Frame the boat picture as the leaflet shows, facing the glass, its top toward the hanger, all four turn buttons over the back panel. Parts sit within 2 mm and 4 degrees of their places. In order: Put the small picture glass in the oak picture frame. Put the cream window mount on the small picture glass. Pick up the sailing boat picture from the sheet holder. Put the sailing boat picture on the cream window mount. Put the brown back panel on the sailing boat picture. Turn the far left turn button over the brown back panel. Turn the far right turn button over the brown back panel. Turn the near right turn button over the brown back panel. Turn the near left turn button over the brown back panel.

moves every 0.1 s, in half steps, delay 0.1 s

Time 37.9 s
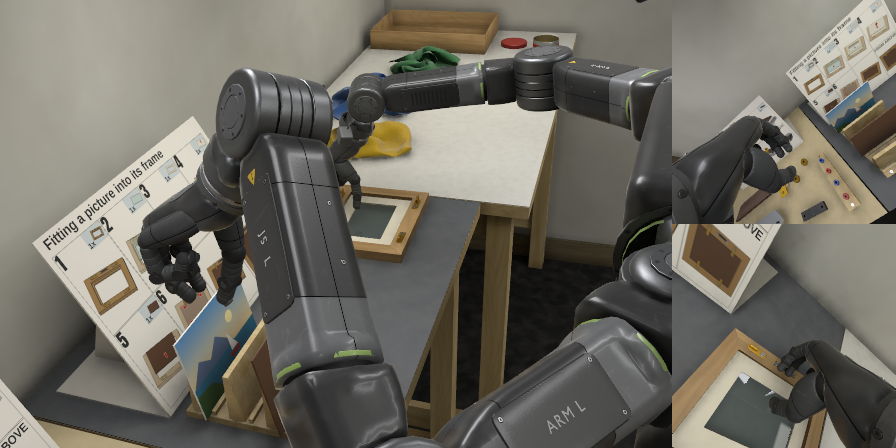C530 R490673574523597492408524529039t514520624i524574625m506574625r490540566l478539560e578610560 L462601405500600500591500458020t515470624i524435625m506436625r490460566l478461560e503596332

hold
R503484499 L499504506
R504466497500498500500 L494510513501498498500
R508438488501494503500 L487520523503498495500
R516420477503486504500t501500500 L482528533503498493500
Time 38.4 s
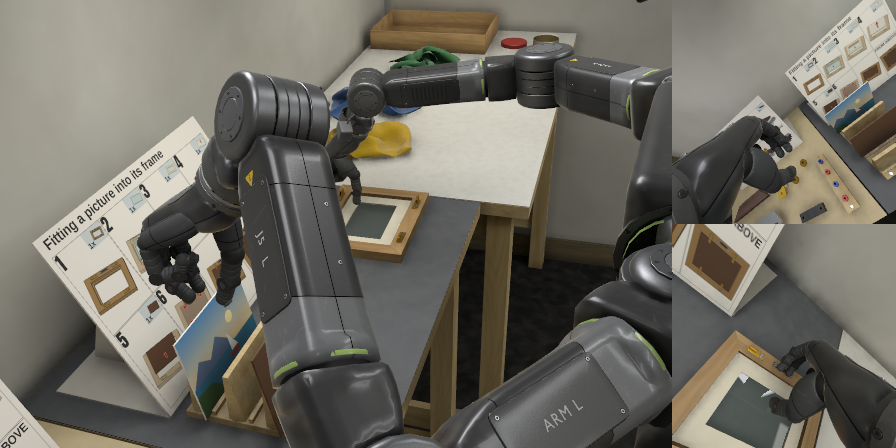C530 R490670574523597493407524529039t514520624i524574625m506574625r490540566l478539560e578609560 L461602407501600500591499459020t515470624i524435625m506436625r490460566l478461560e502596333

R528412456504476506500 L476540546506496492500
R537416438503466508500t500501500i500499500m500499500 L469548554507496490500
R542422427504462511500t500501500 L466554557507494490500
R544424423505460509500t500501500e552472516 L465554559507496490500
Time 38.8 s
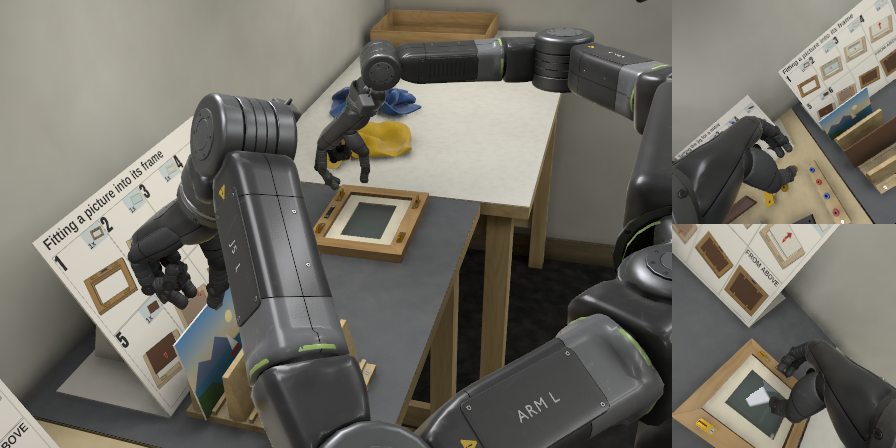C530 R495654565519598499403519513039t515520624i524573625m506574625r490540566l478539560e586604564 L456610416508600504592495461020t515470624i524435625m506436625r490460566l478461560e498599338

R544424423505460509500t500504500i500498500m500499500 L467554559507494490500
R545424422503460508500t500501500i500499500 L465554559508494488500
R546426424502460510500t500504500i500498500m500498500 L465554559508494488500
R546426424504460511500t500499500i499500500m501500500 L465554559507496490500
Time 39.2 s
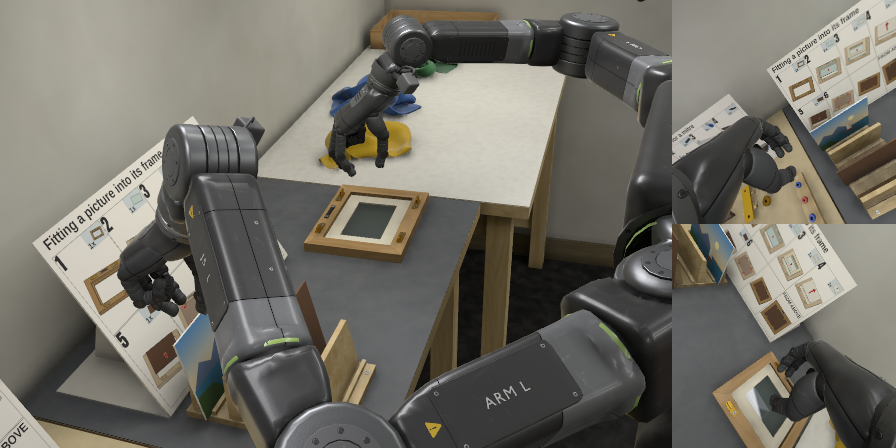C530 R502640551512599506401513489035t515522624i524572625m506572625r490540566l478539560e595599566 L449621427515598509593489464020t515470624i524435625m506436625r490460566l478461560e493603347

R544424423504458511500i500499500m500499500 L467554559507496490500e481520549
R544426423505458509500t500499500 L466554557507494490500e484520548
R544424423505458509500m500499500 L466554557507494490500e484520552
R544424423505460509500m500501500 L467554555507494490500e485522553
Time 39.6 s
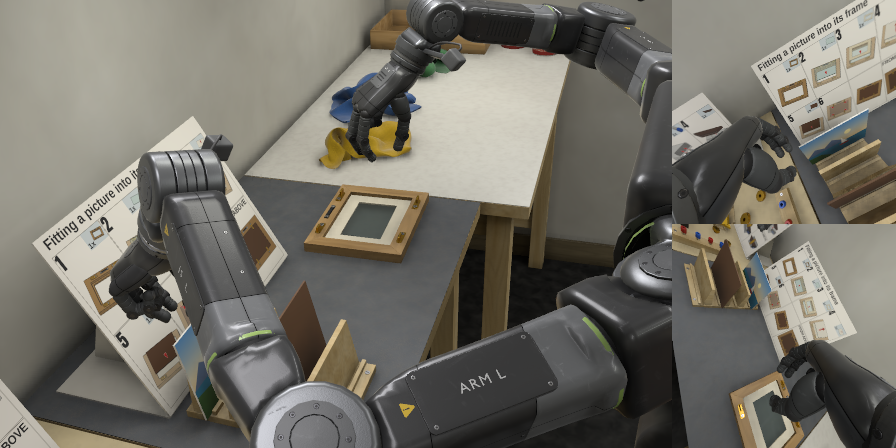C530 R510627537502599512407507463034t515522624i524571625m506571625r490540566l478539560e601596567 L442631439522597513593484466020t515470624i524435625m506436625r490460566l478461560e489607356

R541430429503462508500t500505500i500498500m500498500 L473550547506496492500
R539434434503466508500t500501500i499500500m500501500 L478544536505496494500
R532450449502474505500i500501500m500499500 L488536521504498497500
R522464464500482504500i500501500 L496526509
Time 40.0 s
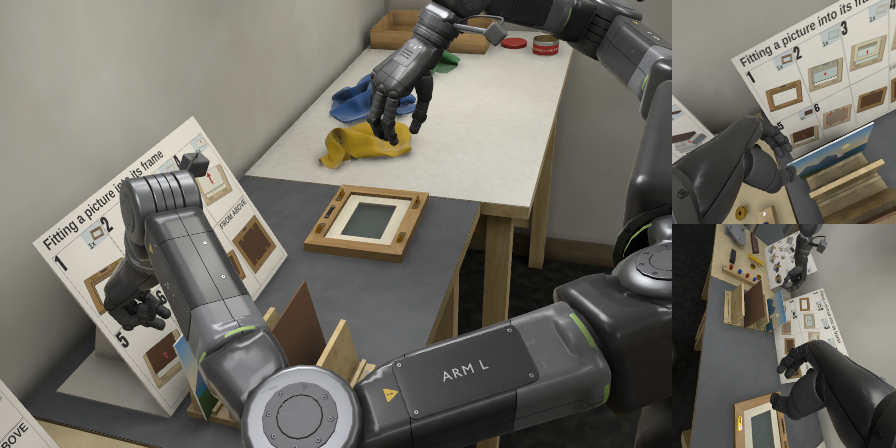C530 R517614525493599515418503442031t515524624i523570625m506571625r490540566l478539560e603592567 L437641448527595517592479468020t515470624i524435625m506436625r490460566l478461560e487611365

R511482481499490502500
hold
L503498499
hold
hold
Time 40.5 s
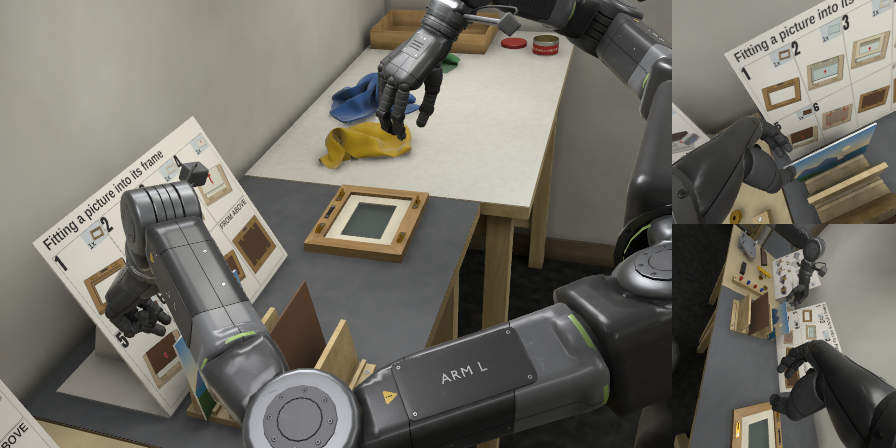C530 R519611521491599514422502437032t515523624i524571625m506570625r490540566l478539560e603591567 L437644448527595518592480468020t515470624i524435625m506436625r490460566l478461560e487613366

hold
hold
L504496497
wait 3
L503506499t500497500i500503500m500503500
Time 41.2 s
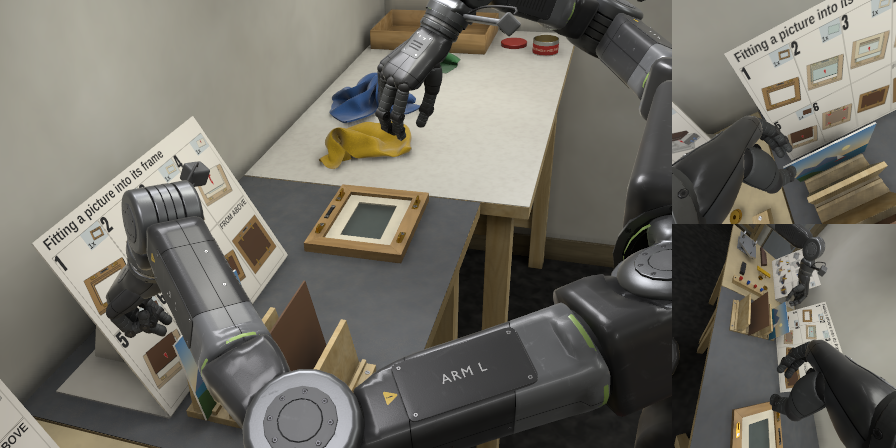C530 R519611521491599514422502437032t515523624i524571625m506570625r490540566l478539560e602591567 L437643448527595518593480468020t515470624i524435625m506436625r490460566l478461560e487613366

L506516501t500496499i500502499m500501499r500500499
L509528504t501491498i499505499m500504499r500500498l501500498
L509530504t500499500i500501500m500501500r499500500l501500500
L509530504t500495499i500503500m500503500r500500499l500500499
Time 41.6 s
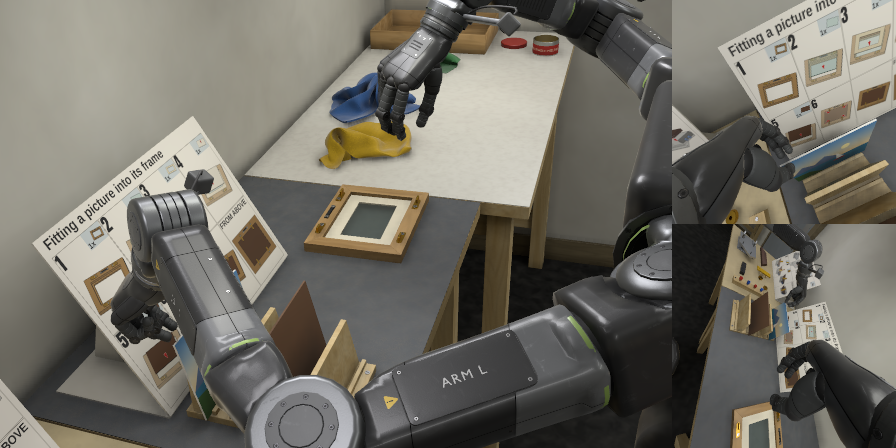C530 R519611521491599514422502437032t515523624i524571625m506570625r490540566l478539560e602591567 L438647449527595518593480468011t516464623i523439625m506439624r490460565l479461559e487614366

L507524503t499503502i500500501m500500501r500500501l500500501
L506514501t500499501i500504500m500504500
L504506500t500498501i500504500m500504500
Lt500495500i500505500m500505500
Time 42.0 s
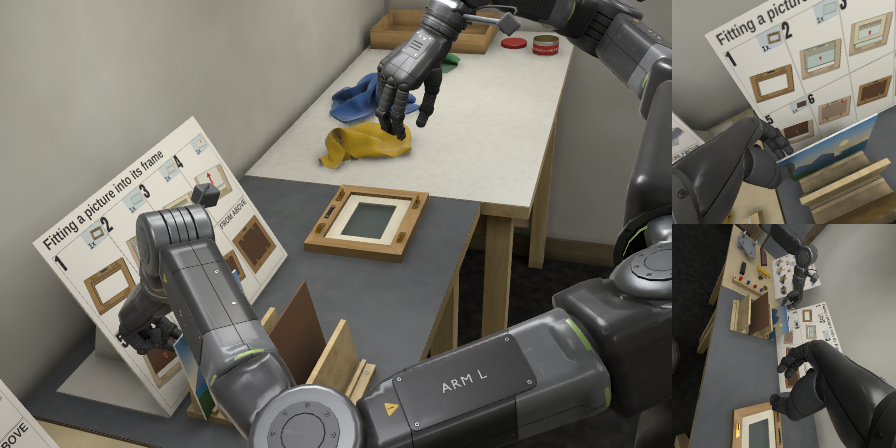C530 R519611521491599514422502437032t515523624i524571625m506570625r490540566l478539560e602591567 L439651449527595518593480468008t515465625i524442625m506441625r490460566l479461560e488617366

Lt500495500i500505500m500504500
Lt500495500i500505500m500504500
Lt500500499i500502500m500505500
Lt500494498i499502499m500501499
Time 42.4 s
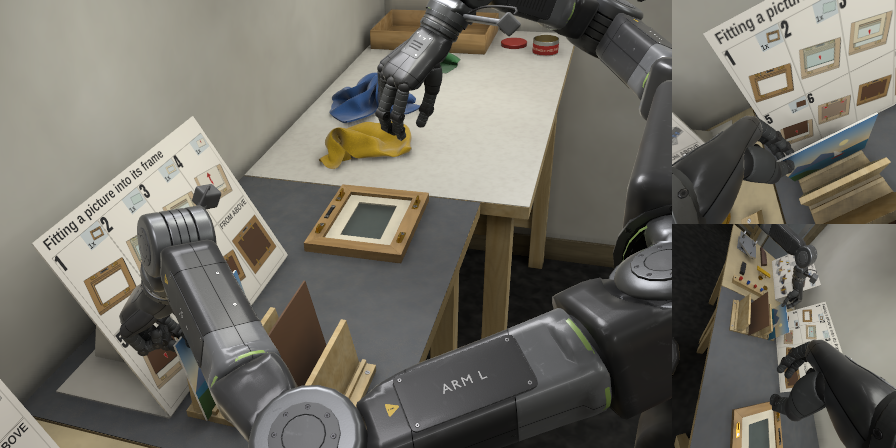C530 R519611521491599514422502437032t515523624i524571625m506570625r490540566l478539560e602591567 L439652449527595518593480468000t515461625i524446626m506446626r490460566l479461560e488617366

Lt501487495i499505497m500503497r500500498l500500498
Lt502480493i498507497m500505496r500500497l501500497
L501494498i498508496m499507496r500500497
L503482499502500501500t502483494i498509497r500500497l501499497
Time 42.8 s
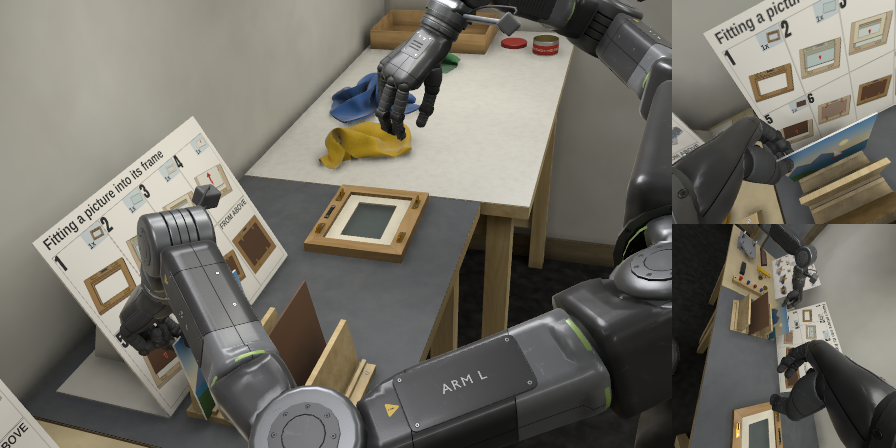C530 R519611521491599514422502437032t515523624i524571625m506570625r490540566l478539560e602591567 L439652449527595518593480468000t515459624i524446625m507446625r490460564l479461557e488617366

L505464498501500503500r500500497
L508442497502500505500r500500497l500500498
L509424495503500508500m500507497r500500497l500500498
L512402494505500509500e494456490
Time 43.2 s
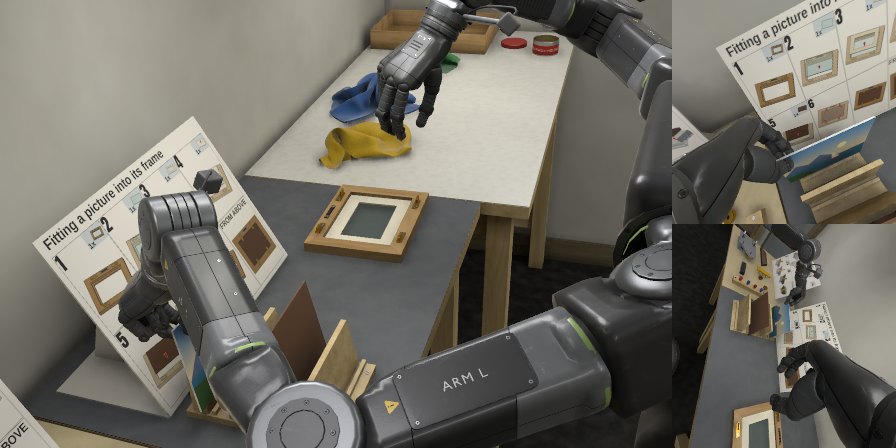C530 R519611521491599514422502437032t515523624i524571625m506570625r490540566l478539560e602591567 L440645449525595519593482468000t515459624i524446626m505446624r490460560l479460555e488615365

Re501494498 L514388494505500509500r500499497l500499498
L514378494504500511500
L515376496504502511500
L521392508504512511500r499499499l500499499
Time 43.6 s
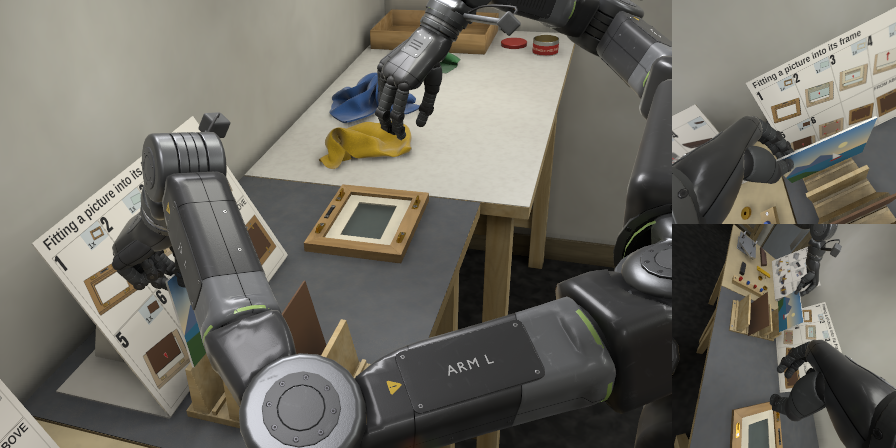C530 R519611521491599514422502437033t515523624i524571625m506570625r490540566l478539560e603591567 L442624449518596521594489468000t515459624i524446626m506446625r490459557l479459552e487606363

L526412519502522510500
L531446533500532509500
L530472539500538509500r500498499l500500499
L533492543501542507500
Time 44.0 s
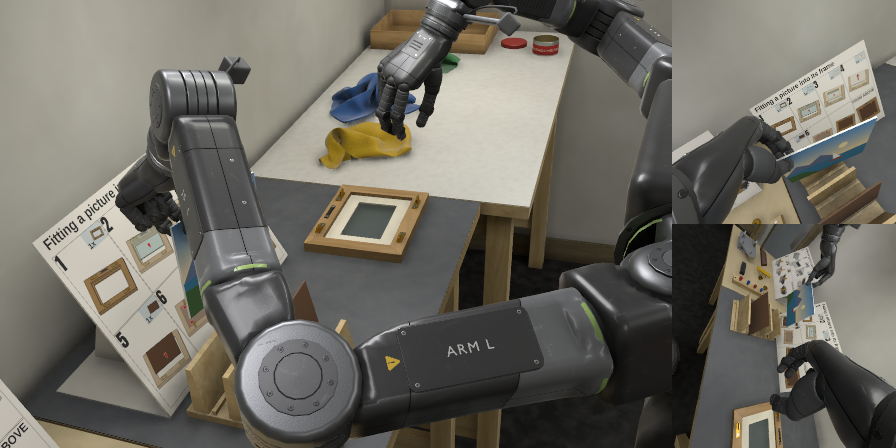C530 R519611521491599514422502437033t515523624i524571625m506570625r490540566l478539560e603591567 L446610453515597520589495454000t515459624i524446626m506446625r490458557l478458552e486600366

L531496542501544507500
L533496543499544506500
L533496543499542506500
L532494544501542507500
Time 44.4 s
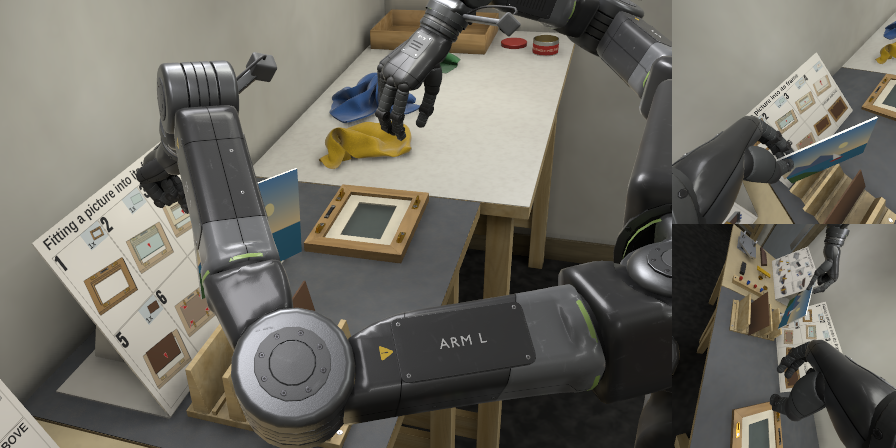C530 R519611521491599514422502437033t515523624i524571625m506570625r490540566l478539560e603591567 L452609461516598515572499431000t515459624i524446626m506446625r490457556l478458551e485600371

L532494544501542507500
L533494543501542507500
L533494543501542507500
L531494542501542507500
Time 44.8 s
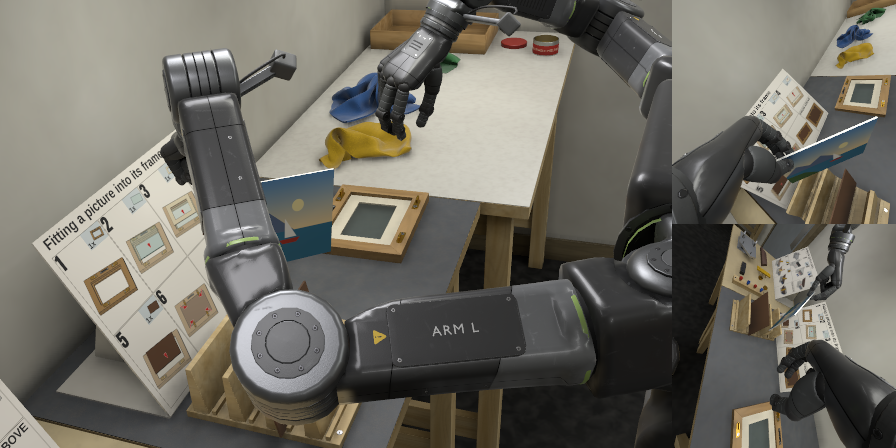C530 R519611521491599514422502437033t515523624i524571625m506570625r490540566l478539560e603591567 L458608469515598510550502414000t515459624i524446626m506446625r490457556l478458551e484601378

L531494542501542507500
L534494541498542508500
L534494541498542508500
L533494543501542507500
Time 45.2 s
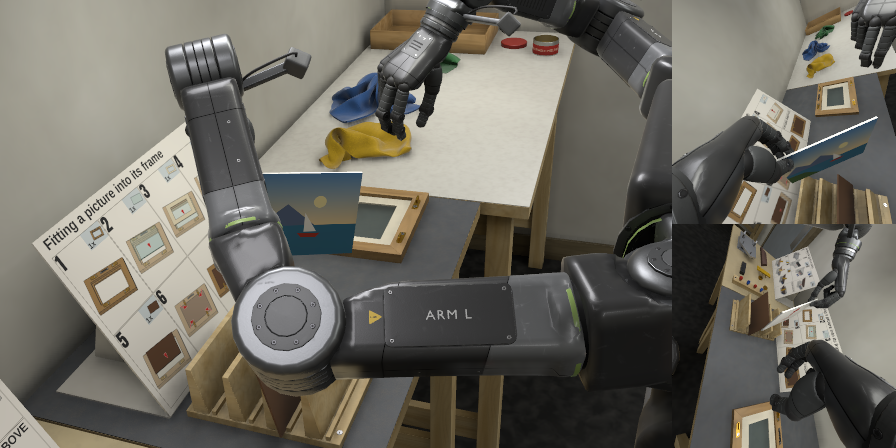C530 R519611521491599514422502437033t515523624i524571625m506570625r490540566l478539560e603591567 L463608478512599506524503403000t515459624i524446626m506446625r490457556l478458551e484600386

R500496496 L533496543501542507500
R494492486502496501500 L533494543501542507500
R485488471501490503500 L532494540499540506500
R472478447502480505500 L532494540499540506500
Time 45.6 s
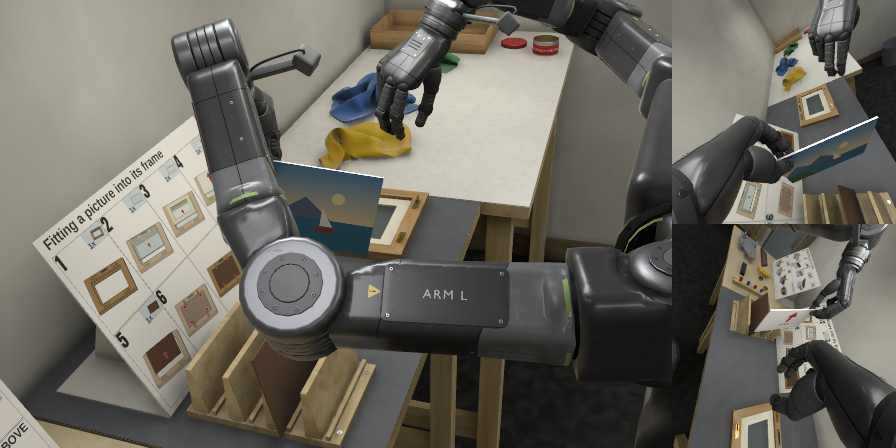C530 R518610520491599514423502436033t515523624i524571625m506570625r490540566l478539560e602590567 L469607486509600503497504400000t515459624i524446626m506446625r490457556l478458551e485599396

R459470424504474506500 L532496540498542508500i497510496
R449464409505468509500 L532496540500542509500
R443464401505466509500e404472465 L530494539501542507500
R443472401505470509500 L531494537501540507500e519474558
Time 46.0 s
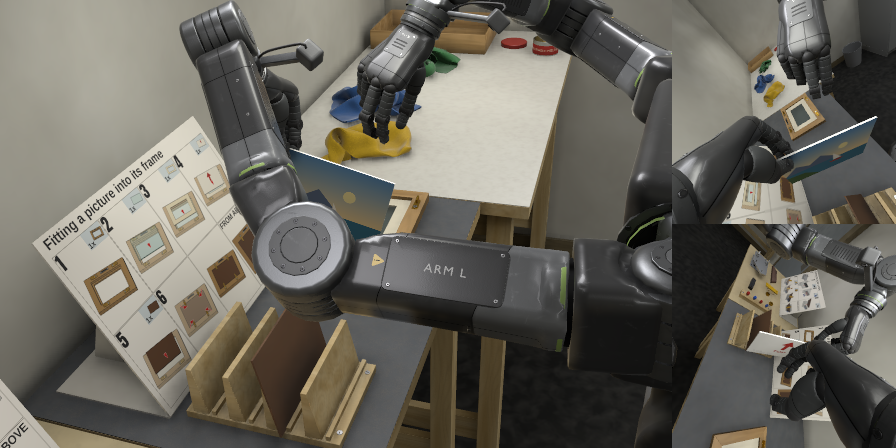C530 R510605507484598514435501424033t515523624i524571625m506570625r490540566l478539560e589588564 L475607494504600501470502405000t515459624i523446626m506446625r490457556l478458551e487596407

R449484409504476506500 L532494535499538506500
R462494428502486505500 L525492526500528504500
R475504450 L518498518501520503500
R488504474
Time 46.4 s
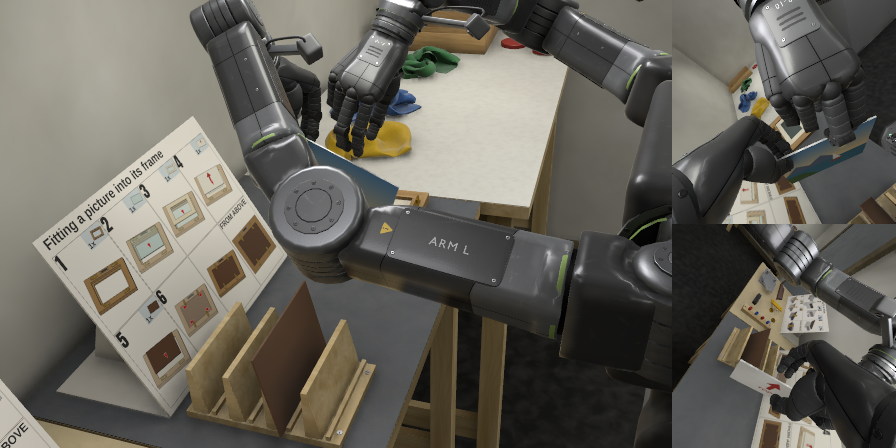C530 R500603491479597514447500415033t515523624i524571625m506570625r490540566l478539560e574583557 L480606500501600500449501414000t515459624i523446626m506446625r490457556l478458551e491592418

L504498502499504502500
R500498496
hold
hold
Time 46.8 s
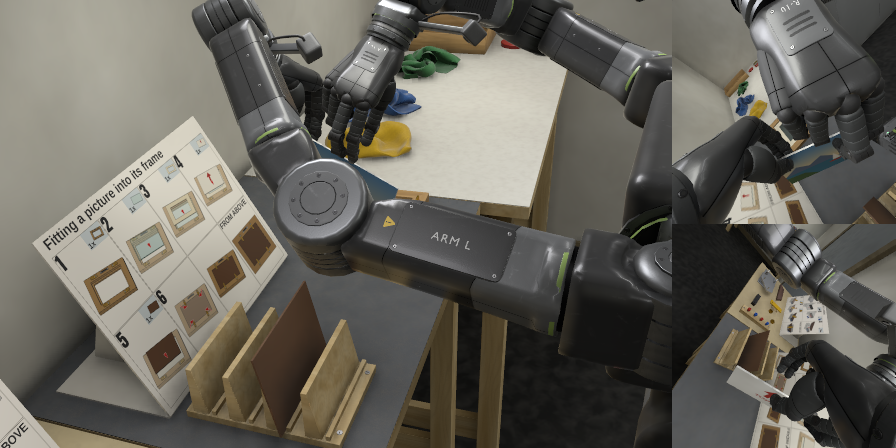C530 R499603490479597513447500415033t515523624i524571625m506570625r490540566l478539560e571583556 L480606501500600500446500416000t515459624i523446626m506446625r490457556l478458551e492591420

hold
hold
R500500496
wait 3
R503504499500500504500t500503500i500497500m500498500
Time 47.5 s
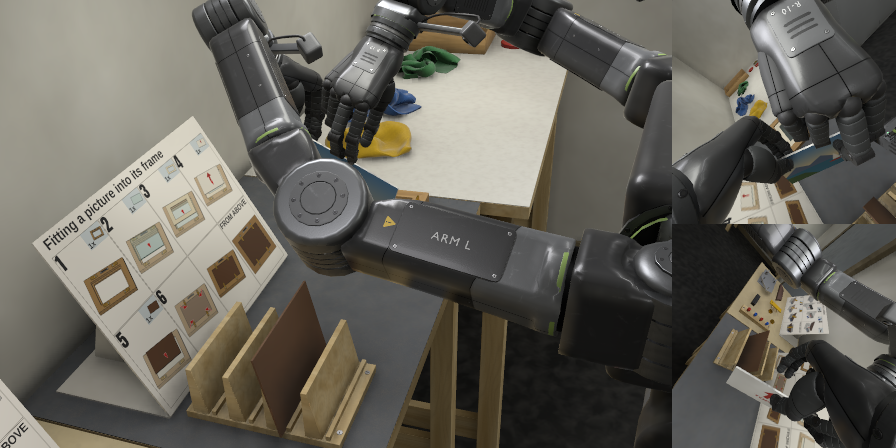C530 R499604489479597513447500415033t515523624i524571625m506570625r490540566l478539560e571584555 L480606501500600500447500415000t515459624i523446626m506446625r490457556l478458551e492591420

R503512499500498509500t500505500i500495500m500496500
R501526503499498511500t500505500i500495500m500496500
R496534503499498511500t500504500i500495500m500496500
R494538504t500501500i500499500m500499500
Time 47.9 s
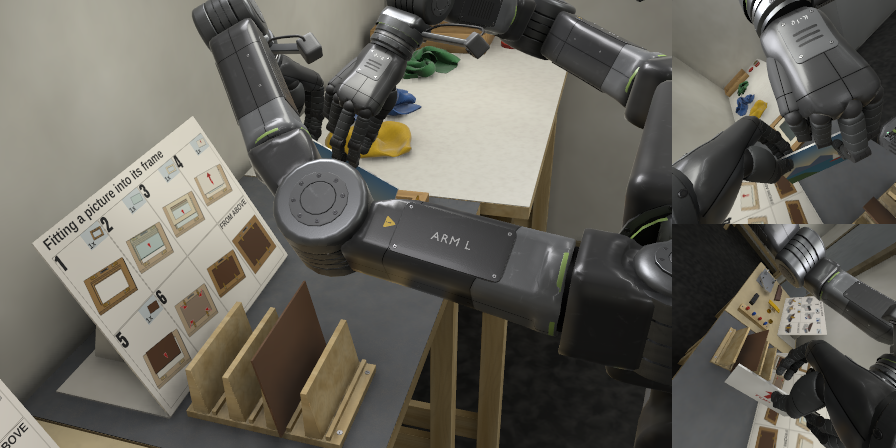C530 R499607490473596513447497415023t515528624i524566625m506567625r490540566l478539560e573586557 L480606501500600500447500415000t515459624i523446626m506446625r490457556l478458551e492591420

R493532501t500506498i500497499m500497499r500500499l501501499
R496520500t500504500i500495500m500496500r500500501l501500500
R498508499i500496500
Rt500501501i500496501m500497501
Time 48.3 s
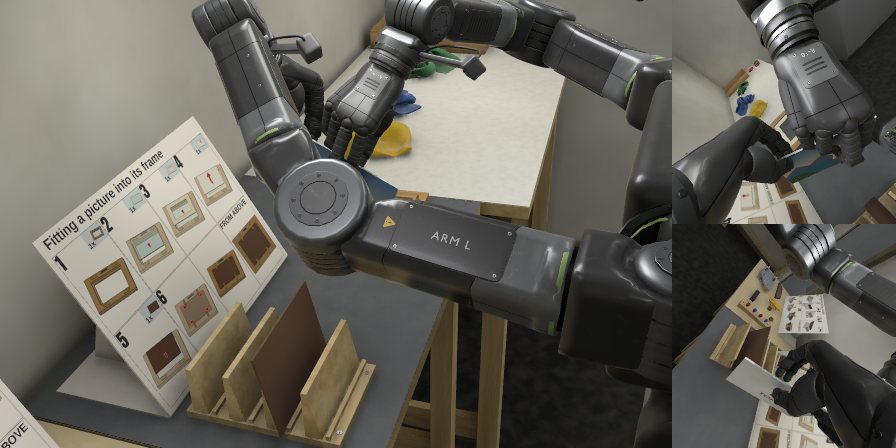C530 R497613491472595513448496415014t515533624i524561625m506563625r490540566l479539559e574590558 L480606502500600500447500415000t515459624i523446626m506446625r490457556l478458551e492591420

R502498496t500503500i500495500m500496500
Rt500504500i500495500m500495500r500500499 Lt501484494m500506497
Rt500504500i500494500m500495500
Rt500504500i500494500m500495500
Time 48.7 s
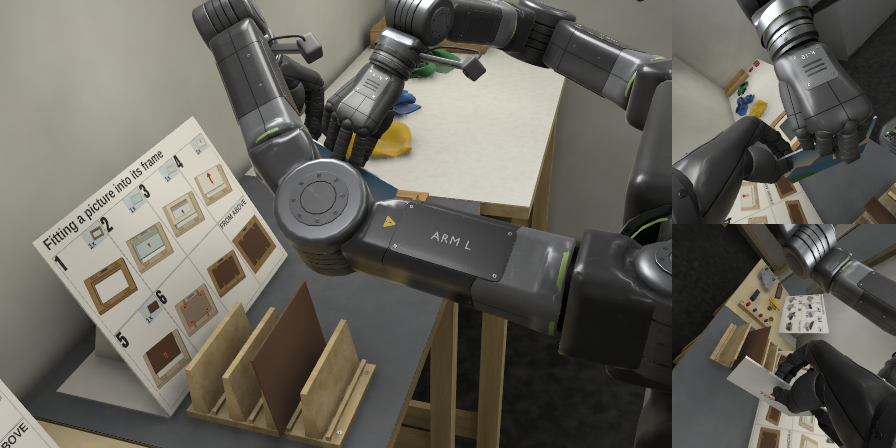C530 R497613491472595513448496415006t515536624i524556626m506558625r490540566l479539560e574590558 L480606501500600500447500415000t515459624i523446626m506446625r490457556l478458551e492591420

Rt500504500m500495500
Ri500498499m500495500
Rt500506498i499496498m500498499
Rt501513495i498493497m500497497r500500497l500500498
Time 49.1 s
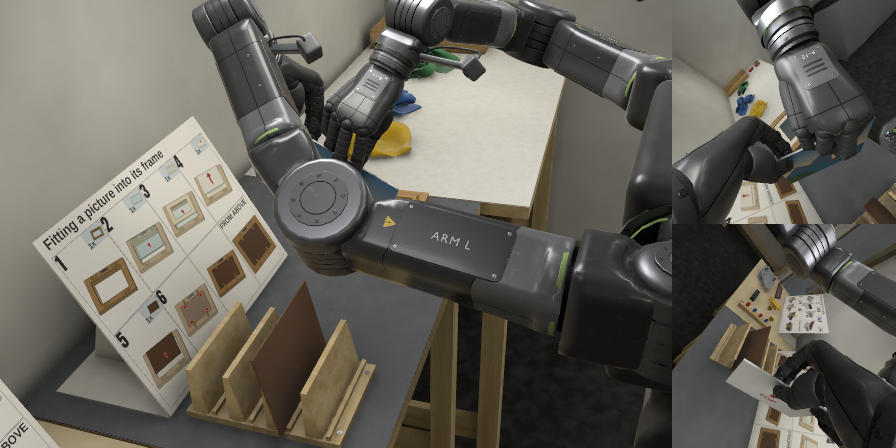C530 R497613491472595513448496415000t515537625i524553626m506553626r490540566l479539560e574590558 L480606502500600500447500415000t515459624i523446626m506446625r490457556l478458551e492591420

Rt502517493i497491497m499494496l501500497
Rr500500497
Ri497489496r500500497l501501497
Rr500500497
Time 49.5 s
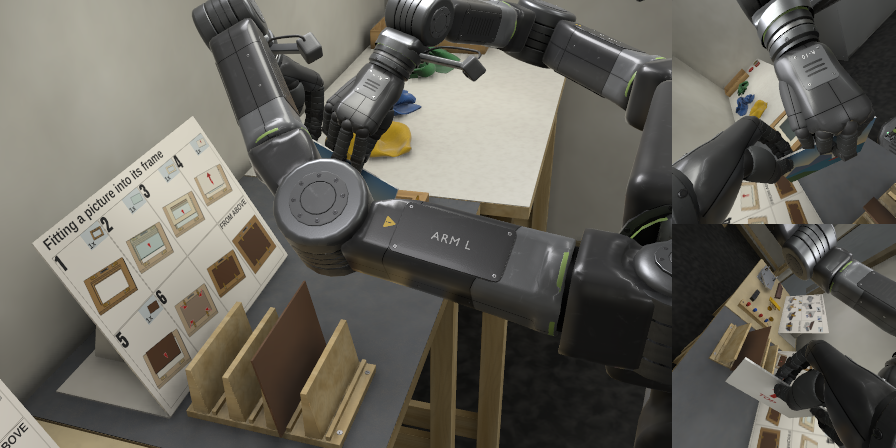C530 R497613491472595513448496415000t515539624i523552626m505553625r490540562l479539556e574590558 L480606501500600500447500415000t515459624i523446626m506446625r490457556l478458551e492591420

Ri498490496r500500497l500500498 Lt501492497i499505498m500503499
Rt502516494r500500497l500500498 Lt499500500i500501500m500501500
Lt500501500i500499500m500499500
Lt500501500i500498500m500498500
Rr500501498l500501498 Lt500501500i500497500m500497500
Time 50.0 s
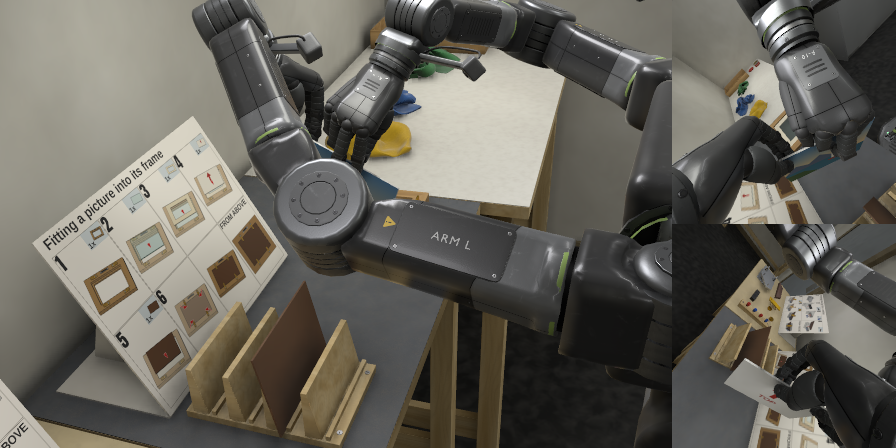C530 R497613491472595513448496415000t515539624i524551626m505553625r490540559l479539553e574590558 L480606501500600500447500415001t514461625i523445626m507445625r490457556l478458551e492591420

Lt500502500i500497500m500497500
Lt500505500i500496500m500496500r500502504l500501503
Rr499501499l500501499 Lr500501503
Lr500502507l501502506
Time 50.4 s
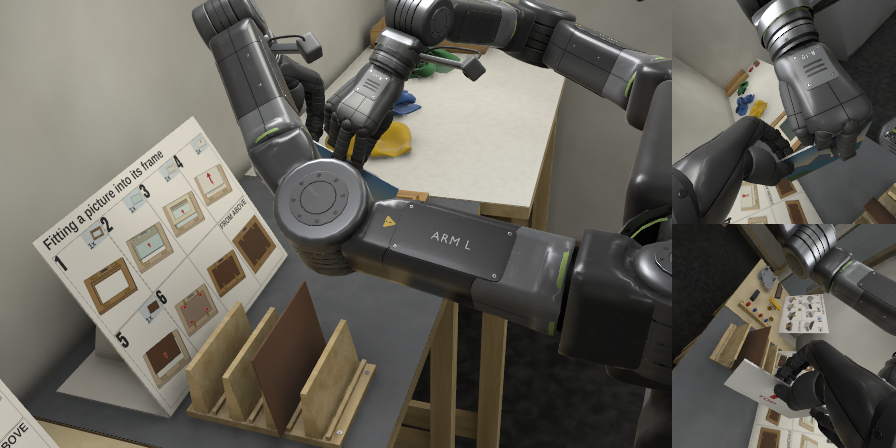C530 R497613491472595513448496415000t515539624i524551626m505553625r490541557l479540551e574590558 L480606501500600500447500415007t514464625i523442626m507442625r490458557l478459551e492591420

Lt501501500i501499500
Rr500502499l500501500 L499490497t501503500i501497500m500497501r500500504l500500503
L496478500r500500502l500500502
R501500503500504500500 L488460506t500504500i500497500m500497500r500500502
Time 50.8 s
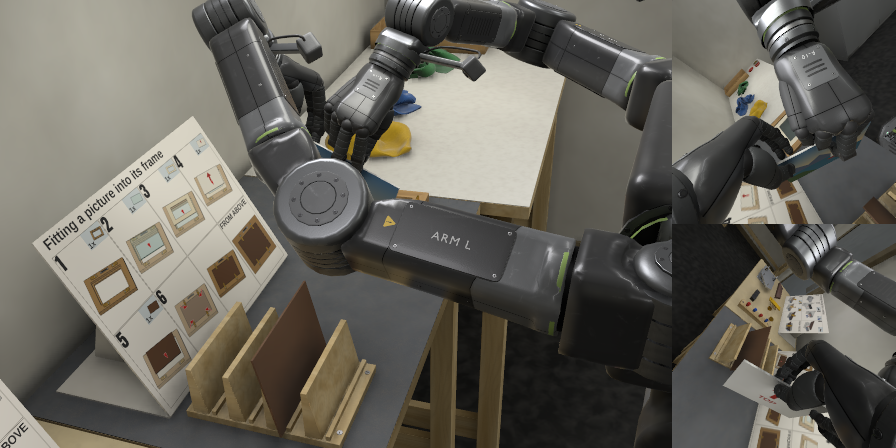C530 R497613491472595513448496415000t515539624i524551626m505553625r490542556l478542551e574590558 L480606501500600500447500415013t515467625i524439626m507439625r490459563l478461557e492591420

R502504510501508498500 L479446512e532430540
R502512528498516495500 L470442499500496500500t500503500i500497500m500497500l501500501e531428524
R503520544497526492500 L462448468500486500500r500500501e505448480
R504528560496534489500 L460468432502476501500t500504500i500496500m500496500e465490425
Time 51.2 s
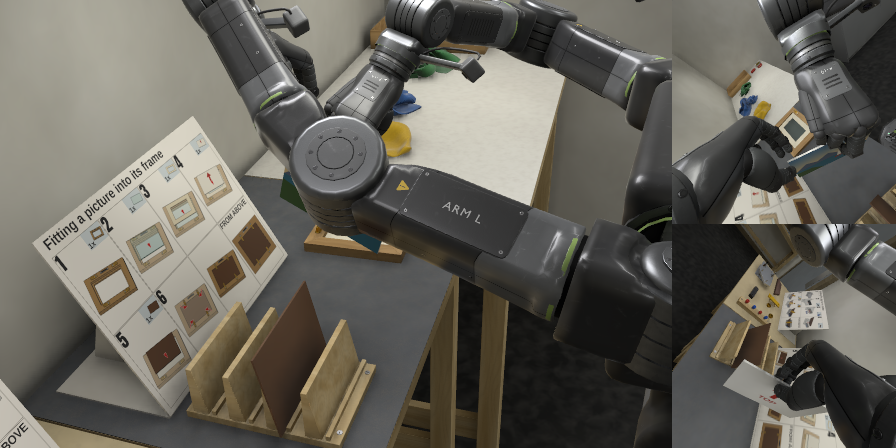C530 R497614493474595514444496418000t515539624i524551626m505553625r490543556l478542551e575590559 L476598503501600499447500415020t515471625i524436626m507436625r490459565l478461559e497580425

R504530566497538488500 L461490401502470501500e443522384
R502532570498540486500 L467508384500468500500t500504500i500497500m500497500e445540367
R502528574498540486500 L471514381500468500500t500504500i500496500m500496500e458538366
R505528578496540485500 L474512385500468500500
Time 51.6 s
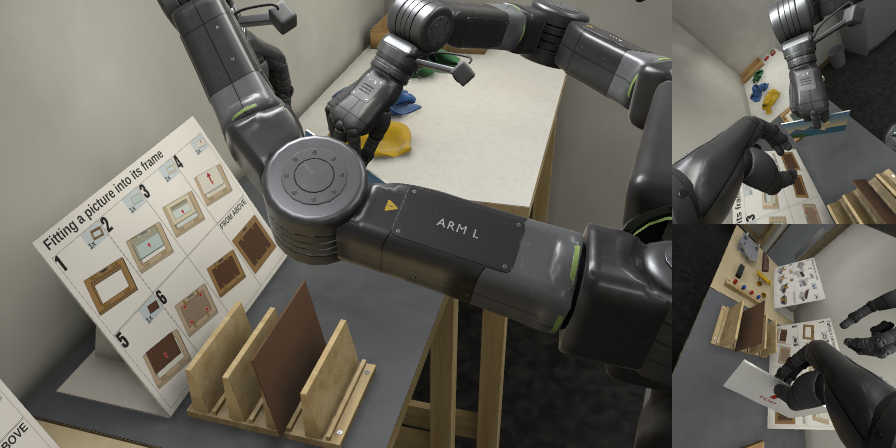C530 R498620506485598516426499433000t515539624i524551626m505553625r490543556l478542551e581592562 L469595488500600500463500407028t515475625i524432626m507432625r490459566l479461559e488582407

R508528580495540487500 L474512388500468500500t500504500i500496500m500496500
R506528579495540487500 L472514389498468499500
R505526580497540488500 L471514386498468499500t500505500i500496500m500495500
R504524580498540486500 L471512386501468498500t500503500m500497500e508516391
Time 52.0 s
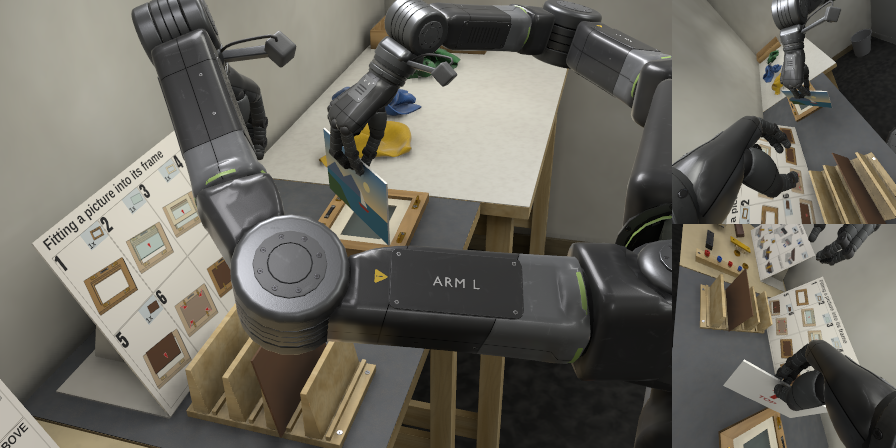C530 R499626521498599515411505455000t515539624i524551626m505553625r490543556l478542551e587593564 L463598467500600500483500401037t515479625i524427626m507427625r490459566l479461559e484588383

R504526580498540486500e513500504 L471512386501468498500t500505500i500495500m500495500
R505526578496542485500 L471512386500466500500t500503500i500497500m500498500
R504522580497542488500 L473508387500468500500t500505500i500495500m500495500
R505530580497540488500 L474514389500468500500i500497500m500497500
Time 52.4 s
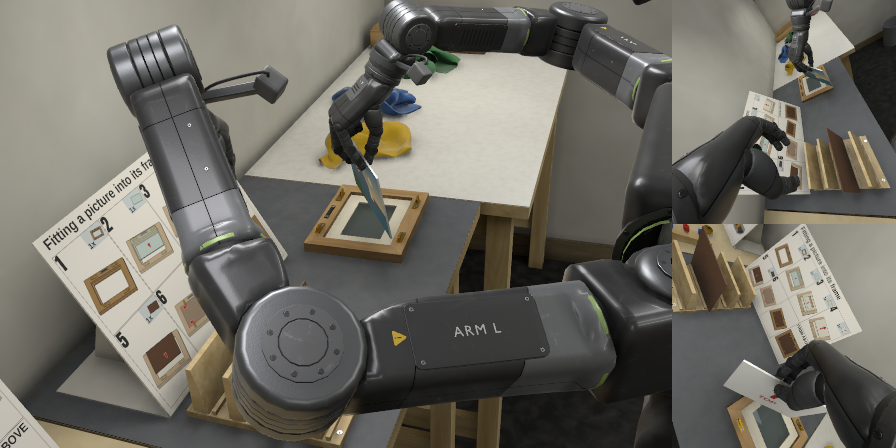C530 R500631536511599512403513480000t515539624i524551626m505553625r490543556l478542551e590594565 L457600445500600500505500400047t514484625i524422626m507422626r490459566l479461559e487591362

R505528582497540488500 L475512397498470499500t501505500i500495500m500495500
R505524580495540487500 L479508414498476499500i500497500
R505526580496540485500 L486506438498482499500t500503500i500497500m500497500
R505530580497540488500 L491502463500490500500
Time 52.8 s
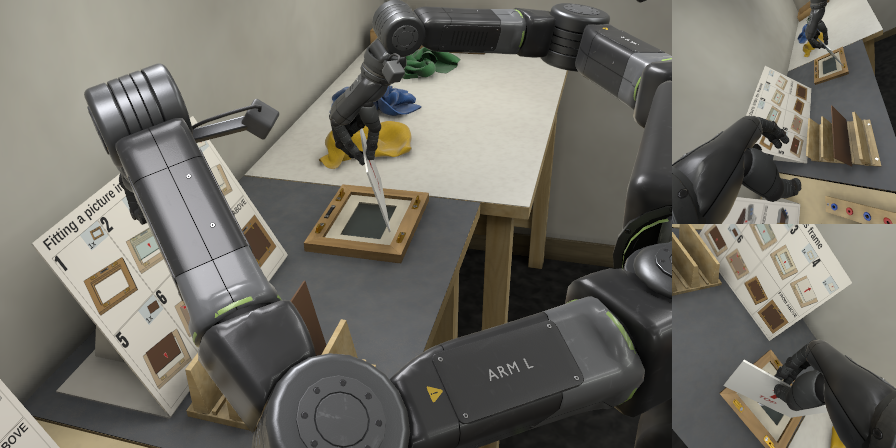C530 R501636551522597504403522505000t515539624i524551626m505553625r490543556l478542551e590595565 L452603426500600500524500403057t515489625i524417626m507417626r490459566l479461559e493593347

R504536573497536488500
R505540558498528490500 L500498496
R504540533500516496500
R503530512501506498500
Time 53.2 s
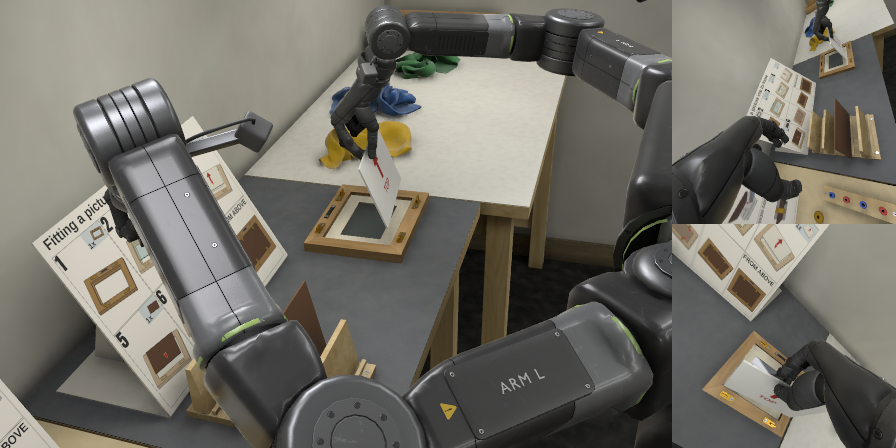C530 R502643565530595495409530527000t515539624i524551626m505553625r490543556l478542551e588597565 L451603421500600500528500404060t515490625i524416626m507416626r490459566l479461559e494594344

hold
hold
hold
R501498498
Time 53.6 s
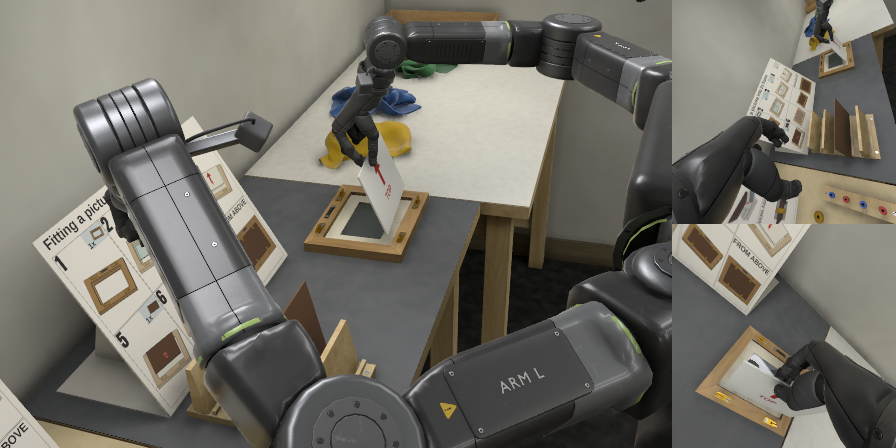C530 R503647567531595495410531530000t515539624i523551626m505553625r490543556l478542551e588599564 L451603421500600500528500404060t515490625i524416626m507416626r490459566l479461559e494594344

Re500492500
R503500499502504501500
R504500497502508501500
R505504498502510501500
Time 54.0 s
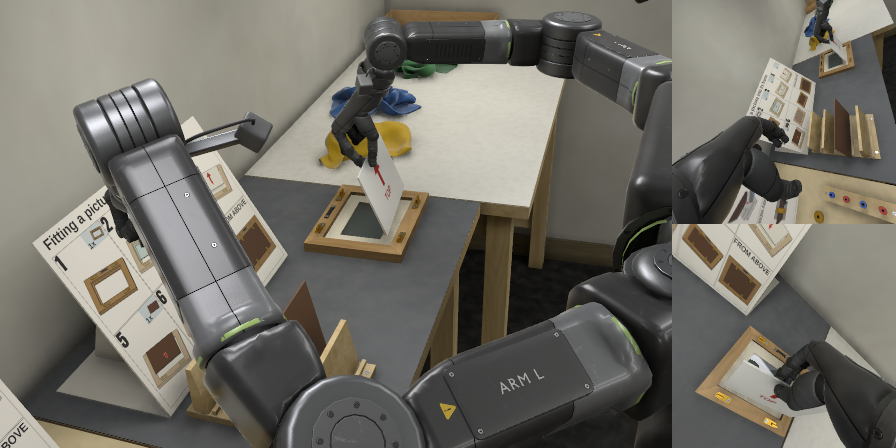C530 R502648566531595495410531530000t515539624i523551626m505553625r490543556l478542551e588598565 L451604421500600500528500404060t515490625i524416626m507416626r490459566l479461559e494594344

R506510496503508499500
R506518496501506498500
R506520496500502500500
R505514494
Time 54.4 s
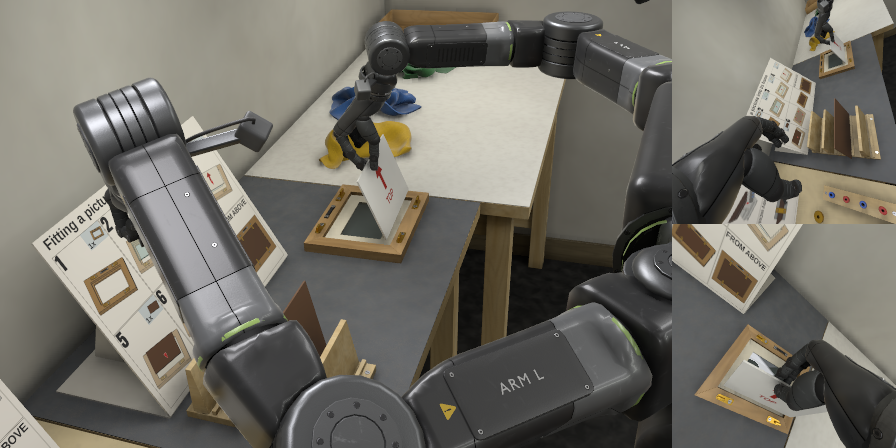C530 R503650566531595494412531535000t515539624i523551626m505553625r490543556l478542551e589598565 L451603421500600500528500404060t515490625i524416626m507416626r490459566l479461559e494594344

R505506489
R503500484
R503498484
R505500494495500502500 L503498499
